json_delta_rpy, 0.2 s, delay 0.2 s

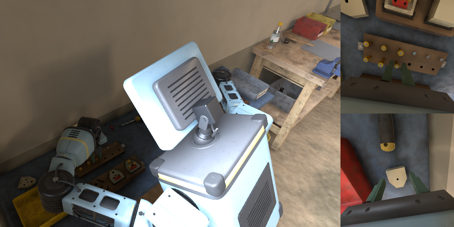R 571 -360 42, 0 0 -100, 98 -19 0, 64. L 551 131 50, -1 0 -100, -19 -98 0, 22. Base. Camera -72 498 973, 40 -61 -68, -79 -61 7

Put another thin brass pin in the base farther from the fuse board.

{"left": {"grip": 0.00}}
